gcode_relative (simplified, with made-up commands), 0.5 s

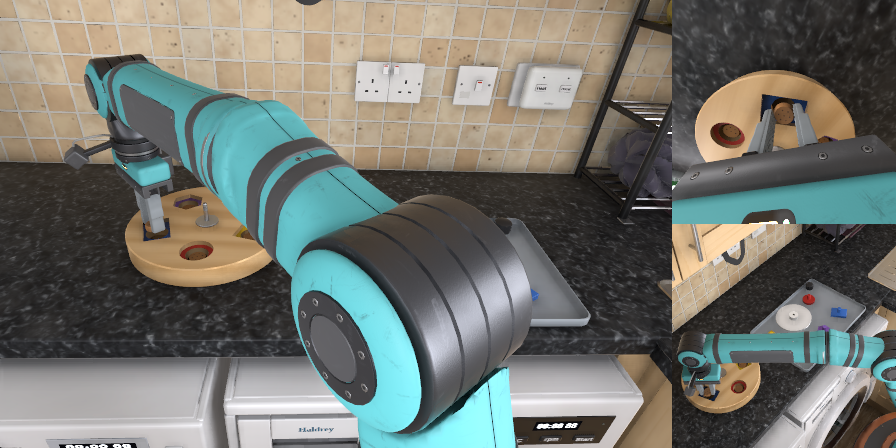R 701 449 57, 0 0 -100, 78 63 0, 26. Camera 49 201 476, 83 -8 -55, -7 -100 5

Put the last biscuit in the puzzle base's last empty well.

G91 G1 X-1.0 Y-2.1 Z-0.8 A0.0 B0.0 C0.0 S25.8
